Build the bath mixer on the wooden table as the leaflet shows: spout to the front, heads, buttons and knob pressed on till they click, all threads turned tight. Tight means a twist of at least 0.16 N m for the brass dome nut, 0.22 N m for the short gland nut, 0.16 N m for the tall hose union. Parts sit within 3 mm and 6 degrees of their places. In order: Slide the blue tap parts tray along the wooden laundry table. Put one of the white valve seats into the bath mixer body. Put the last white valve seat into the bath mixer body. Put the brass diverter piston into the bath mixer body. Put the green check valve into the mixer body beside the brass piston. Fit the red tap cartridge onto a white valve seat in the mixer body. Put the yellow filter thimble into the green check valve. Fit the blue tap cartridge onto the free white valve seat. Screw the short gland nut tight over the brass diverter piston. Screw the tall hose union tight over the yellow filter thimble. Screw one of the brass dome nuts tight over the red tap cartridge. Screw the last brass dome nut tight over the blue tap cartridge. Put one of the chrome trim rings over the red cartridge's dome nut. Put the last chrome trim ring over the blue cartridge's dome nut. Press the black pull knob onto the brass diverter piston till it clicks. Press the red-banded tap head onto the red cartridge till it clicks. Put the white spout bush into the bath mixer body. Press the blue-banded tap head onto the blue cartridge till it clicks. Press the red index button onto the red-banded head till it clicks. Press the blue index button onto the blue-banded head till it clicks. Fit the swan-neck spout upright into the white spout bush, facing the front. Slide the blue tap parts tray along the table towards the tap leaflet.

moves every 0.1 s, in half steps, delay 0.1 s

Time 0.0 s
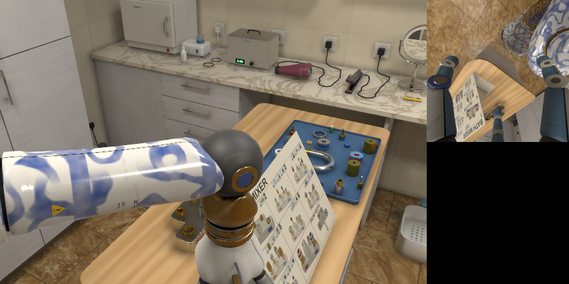C531 R503622341501600500406501534142t500418647i571541647m429541647e428557308

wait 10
R500494500
R500480500e500482500
R500464500e500464500
R500452500e500456500
R500450500e500458500
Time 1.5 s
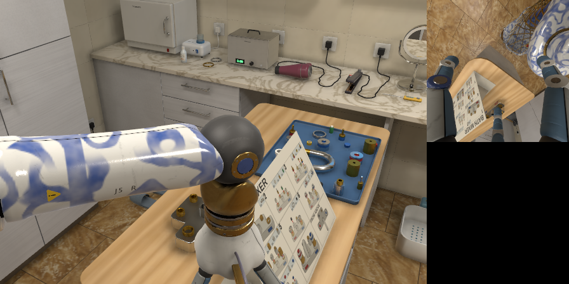C531 R503617341501600500406501534142t500418647i571541647m429541647e428554308

R500454500e500458500
R500458500e500458500
R500466500e500458500
R500482500e500468500
hold
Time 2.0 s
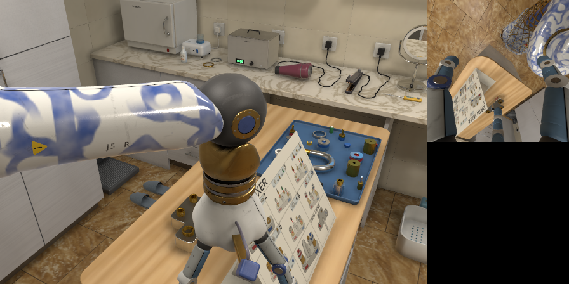C531 R503605341501600500406501534142t500418647i571541647m429541647e428542308

hold
hold
hold
hold
B500501499
B499504497
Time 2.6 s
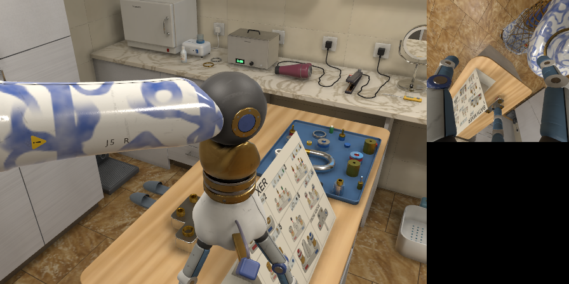C531 R503606341501600500406501534142t500418647i571541647m429541647e428541308

B499508494
B499512491
B498515488
B497519485
B497522482
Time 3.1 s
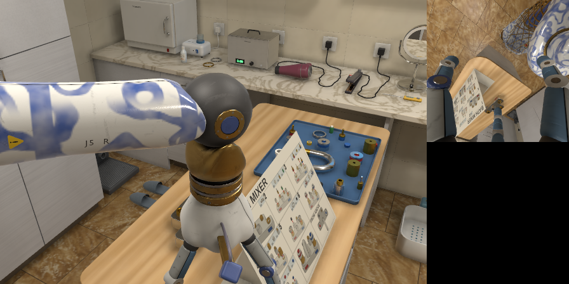C531 R499606340501600500407501537142t500418647i571541647m429541647e424541309

B497526479
B497529477
B496533475
B496536472
B496538470
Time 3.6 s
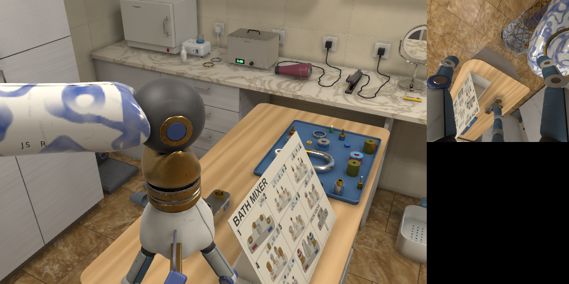C531 R486606337501600500411501545142t500418647i571541647m429541647e410541313

B495540468
B495543466
B495545465
B495548463
B495549461
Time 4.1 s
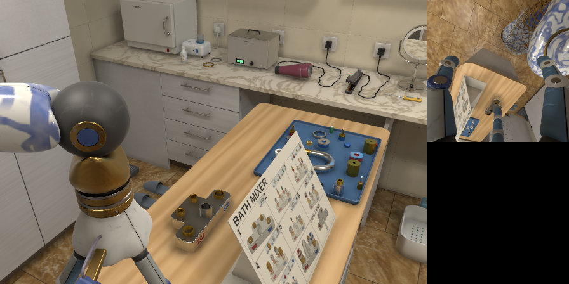C531 R467605336501600500417501556142t500418647i571541647m429541647e389541321

B495550460
B495551460
B494552460
B494552459
B495554458
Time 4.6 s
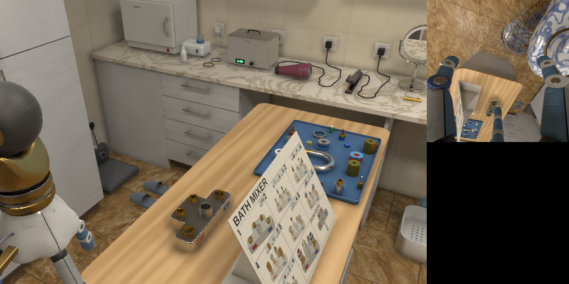C531 R445605337501600500426501567142t500418647i571541647m429541647e365541334

B495553459
B494552459
B494552459
B495551460
B495551460
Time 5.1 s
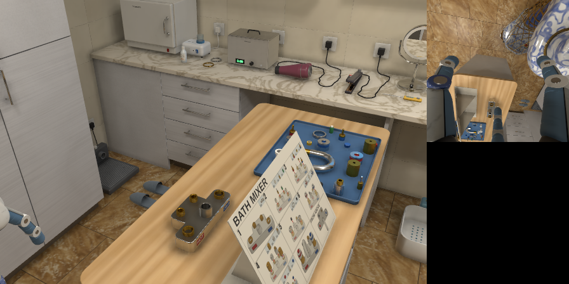C531 R422605341501600500437501578142t500418647i571541647m429541647e343541351

B495549461
B495548463
B495546464
B495543466
B495541468
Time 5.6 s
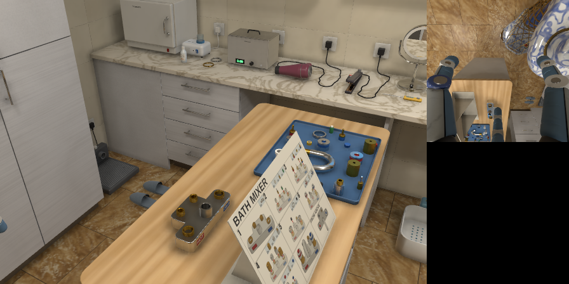C531 R402605349501600500449501586142t500418647i571541647m429541647e325541370

B496538470
B496536472
B496533474
B496529477
B497526479
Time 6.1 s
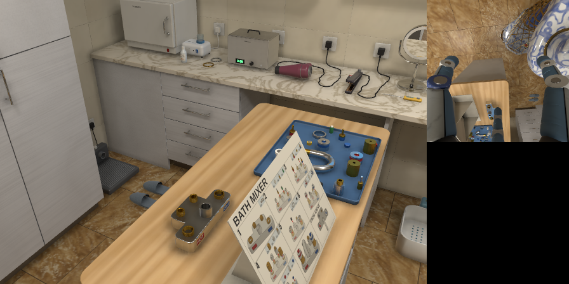C531 R388605356501600499458501591142t500418647i571541647m429541647e313541386

B497523482
B498520485
B498516488
B498512490
B499508493
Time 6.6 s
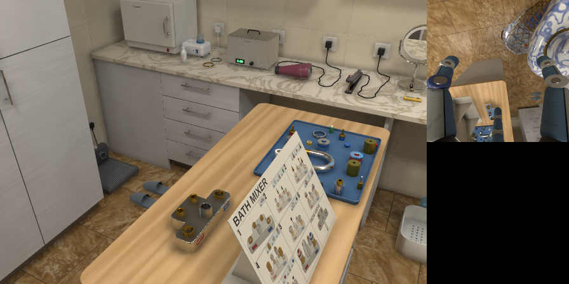C531 R380605361501600499464501593142t500418647i571541647m429541647e307541395

hold
hold
hold
hold
hold
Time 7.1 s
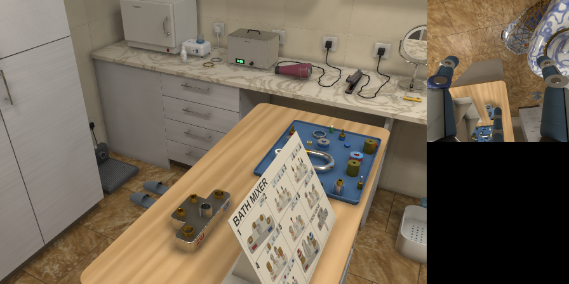C531 R379605362501600499465501593142t500418647i571541647m429541647e306541397

hold
hold
hold
B500501499
B502504498
B504508496
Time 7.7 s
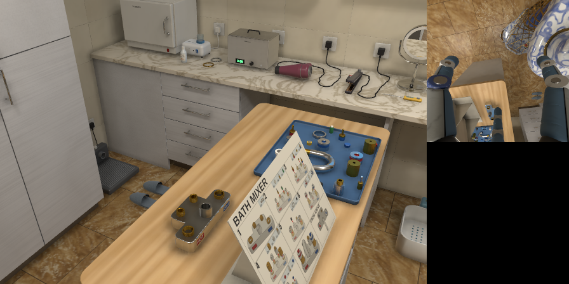C531 R379606362500600500465501594142t500418647i571541647m429541647e305541397

B506512493
B509517490
B511521488
B513525486
B515529484
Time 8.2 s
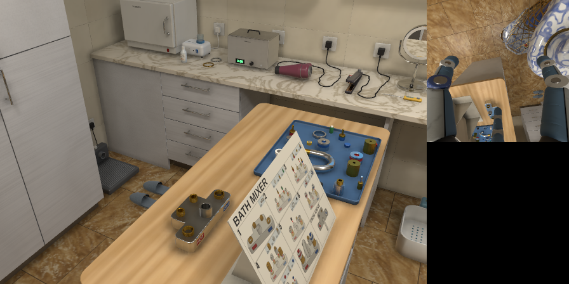C531 R379605369500600499468501595142t500418647i571541647m429541647e306541406

B517533481
B519537479
B521541477
B523544475
B524547474
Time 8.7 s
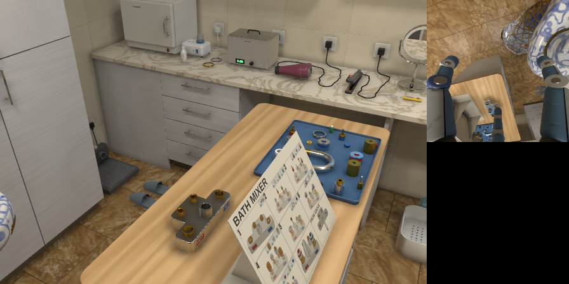C531 R379605385500600500475501597142t500418647i571541647m429541647e310541426

B526550472
B528553470
B529555468
B530557467
B532560466
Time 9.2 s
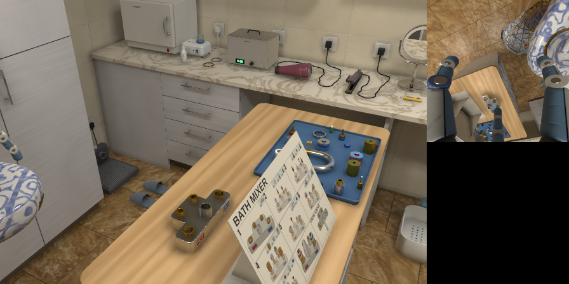C531 R382605408500600499486501599142t500418647i571541647m429541647e317541455

B533562465
B534564464
B534564463
B536566462
B536566463
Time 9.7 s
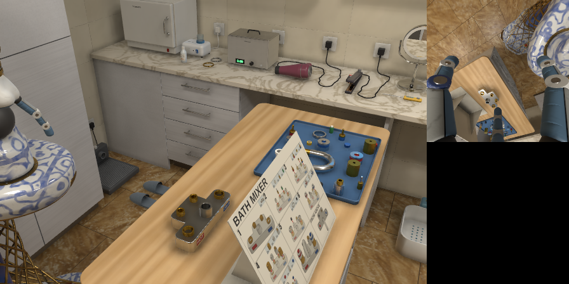C531 R388605435500600499499501600142t500418647i571541647m429541647e330541490

B536567462
B536568461
B536568461
B536568462
B536567462
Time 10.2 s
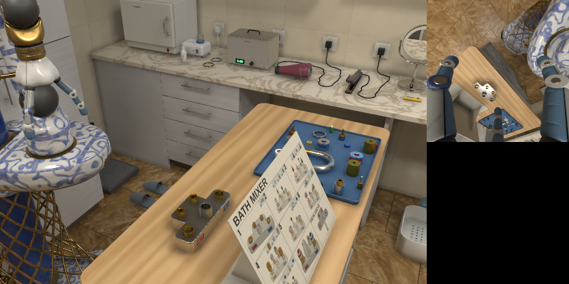C531 R400605463500600499514501599142t500418647i571541647m429541647e350541526

B535565463
B535565463
B534563464
B533562465
B531559466
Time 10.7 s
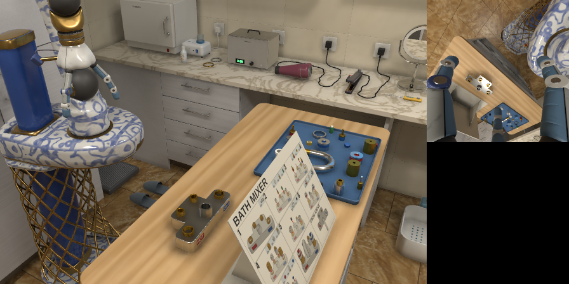C531 R414605488500600499527501596142t500418647i571541647m429541647e374541557

B531558467
B529555469
B528553470
B526549472
B524546474
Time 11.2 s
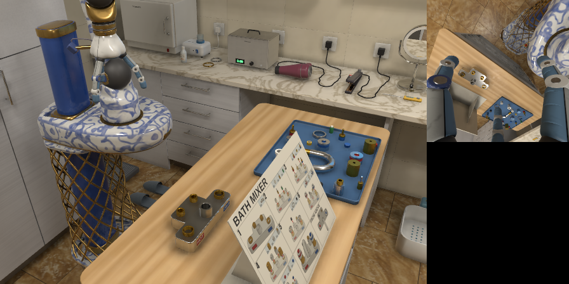C531 R429605507500600499538501592142t500418647i571541647m429541647e397541582

B522543475
B521540477
B519537479
B517532482
B515529484
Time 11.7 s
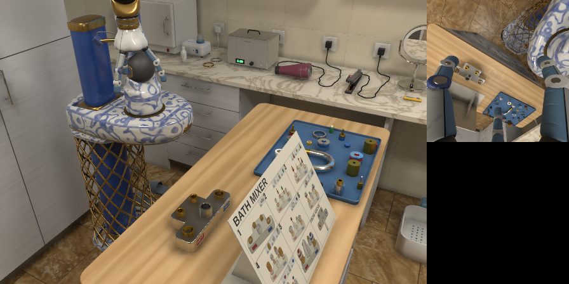C531 R441605520500600499546501589142t500418647i571541647m429541647e417541598

B512525486
B510521488
B508516491
B506512494
B504508496
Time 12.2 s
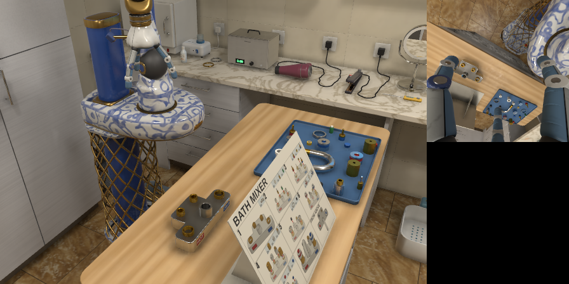C531 R448605527500600499550501587142t500418647i571541647m429541647e428541606

hold
hold
hold
hold
hold
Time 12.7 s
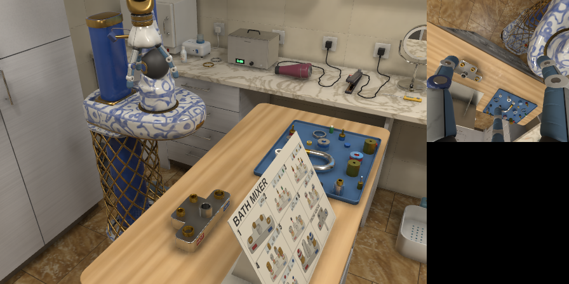C531 R449605527500600499550501586142t500418647i571541647m429541647e430541607

hold
R512508506500498500500t500502500i498499500m502499500
R528518513500496500500t500508500i493496500m507496500
R547532524500494500500t500512500i490494500m510494500
R565544533500490500500t500511500i491495500m509495500
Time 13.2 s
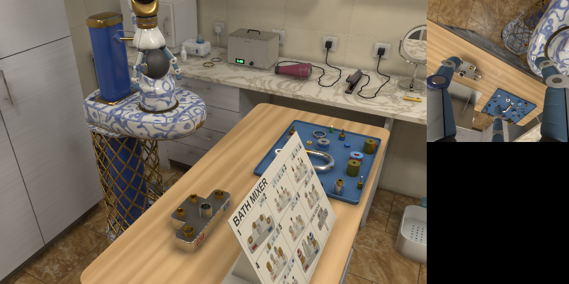C531 R453608529500600499549501587136t500424647i566538647m434538647e430541607

R577552538500488500500t500508500i491495500m509495500
R582556542500488500500t500506500i491495500m509495500
R584558540502488499500t500505500i491495500m509495500
R585558542500488497500t500505500i491495500m509495500
R585558542500488497500t500507500i491495500m509495500
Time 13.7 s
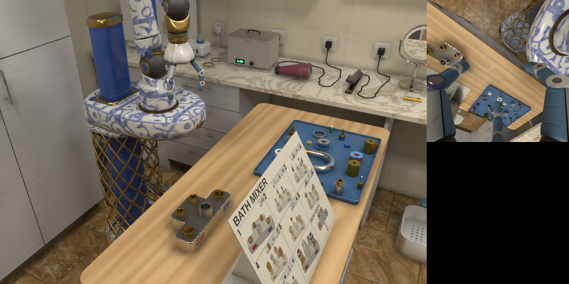C531 R474623539499600500539501592105t500437647i552530647m448530647e431540607

R585556542500488497500t500508500i491494500m509494500
R585558542502488499500t500508500i490494500m510494500
R585558542500488497500t500508500i490494500m510494500
R587558541500488497500t500508500i491495500m509495500
R587556541500488497500t500508500i495497500m505497500
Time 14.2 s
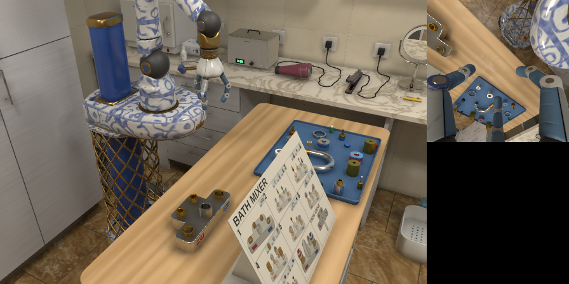C531 R497639551499600500528501596075t500449647i537521647m463521647e441540600

R585558539500488497500t500510500i497498500m503498500
R587558541499488498500t500503499i494497498m506497498
R587558541500488497500t500513497i481489494m519489494
R587558541500488497500t500504500i500501500m500501500
R587558541500488497500t500509499i494497499m506497499
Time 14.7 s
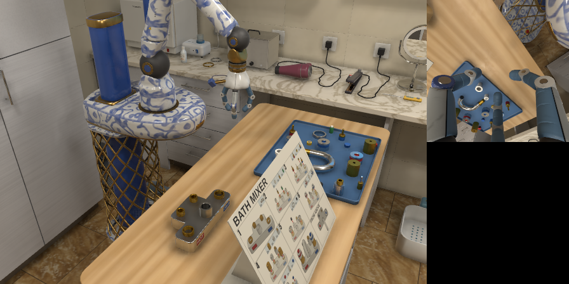C531 R520654562499600500518500598045t500462645i524514644m476514644e461542593

R585558542502488499500t500498501i510506502m490506502
R585558539502488499500
R587558541500488497500t500497501
R585556539500488497500
R583554539500488497500
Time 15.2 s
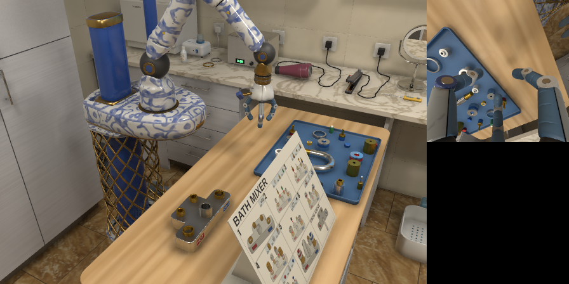C531 R542670573499600500507500600059t500462647i532519646m468519646e483551590

R573548533500490497500
R560540526500492497500
R542528517
R526518510499498498500
R511508504
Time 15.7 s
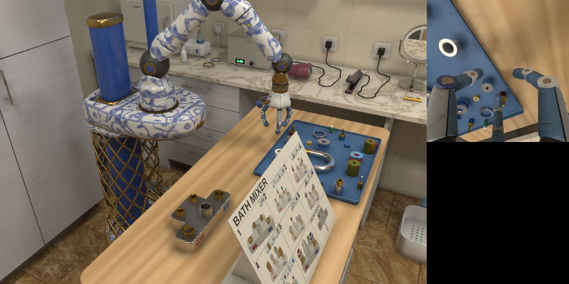C531 R558681580499600501500499600060t500462647i533519646m467519646e499562590

R503500500
hold
hold
hold
R501506502
R503514503
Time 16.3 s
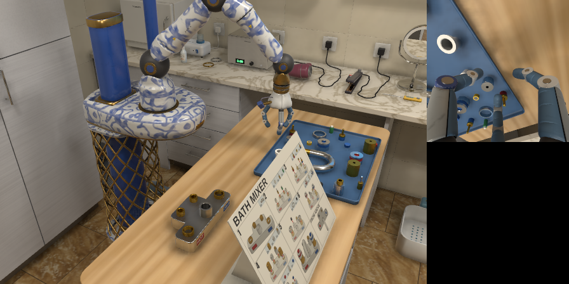C531 R559681580500600500499500600060t500462647i533519646m467519646e500563591

R504522505
R505530506
R504538505
R500544503
R498540501
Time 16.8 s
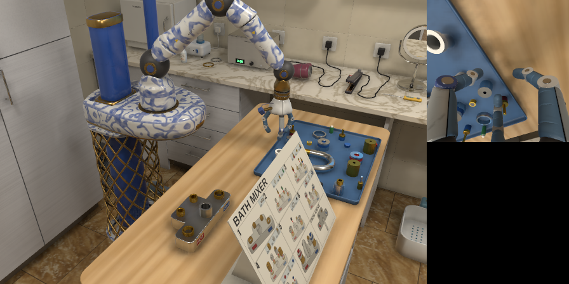C531 R560689582499600500499500600060t500462647i533519646m467519646e504567591

R500534500
R500524500
R499516498
R500506500
R500502500
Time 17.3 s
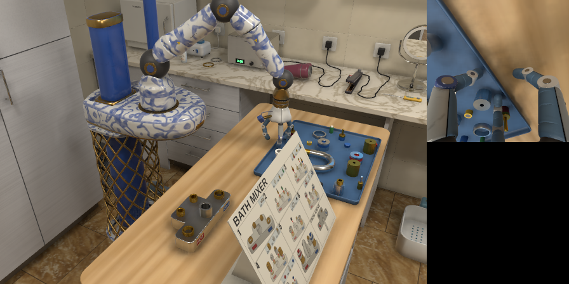C531 R560696582499600500499500600060t500462647i533519646m467519646e508571590

hold
hold
R494500502
R489500506
R486498508
R485498510
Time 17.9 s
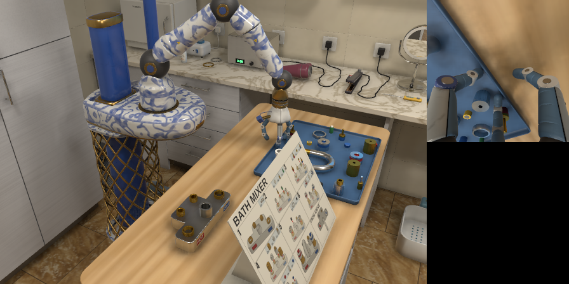C531 R559697582500600500499500600060t500462647i533519646m467519646e508571590

R479500512
R471500515500500500500
R470500517m501500501
R470500517
R469500515t500502499m502501500e490486513
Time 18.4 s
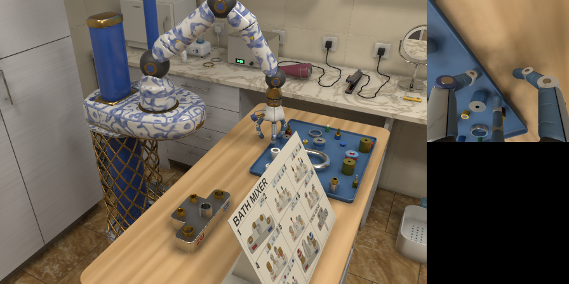C531 R554696585501600500499500600061t500461647i533519646m466519646e505568592

R469500515m502501500e491488515
R470500517
R470500517t500503500m502501500
R468500518t500502499i499499500m503500499
R470498517t500505499i495497499m507497498
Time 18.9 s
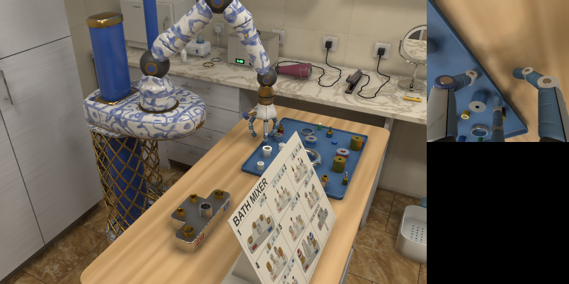C531 R546697589500600500499500600061t500461647i533519646m466519647e503565595

R470500517t500508498i491494498m511494497
R470500517t500508498i491494498m511494497
R470498517t500507499i495497499m508496498
R470498517m505499500
R470500517t500503500i501501501m502500500
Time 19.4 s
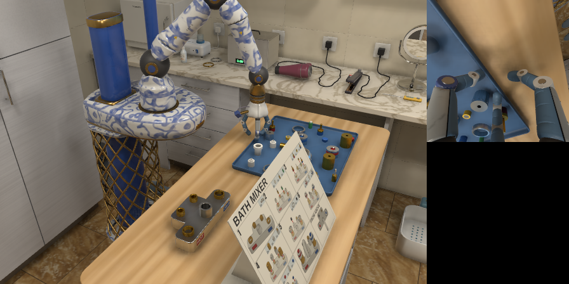C531 R539696593500600500499500600044t500467645i524514644m474513645e500562597

R470500517t500502500
R470500517t500501500i502501501m501501500
R470500517i502501501m501501501
R470500517t500501500m500502501
R470500517i502501501
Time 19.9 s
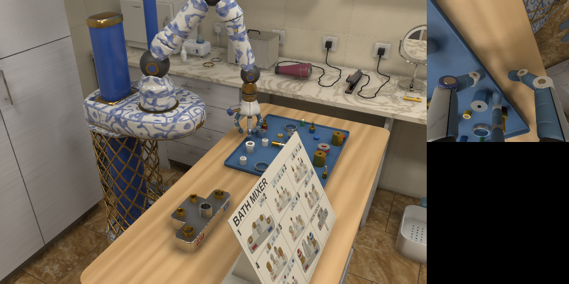C531 R532696598500600500499500600045t500467646i526515645m474513646e497560599

R470500517t500501500
R470500517
R470500517
R470500517t500501500m500502500
R471500515
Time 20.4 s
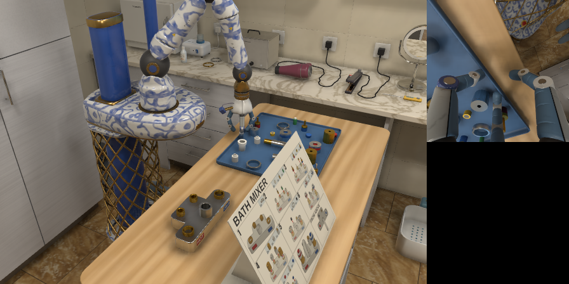C531 R525696602501600500499500600047t500466646i527516646m473514646e495558602

R470500517
R470500517t500501500
R470500517
R473500514
R474500513i501501500
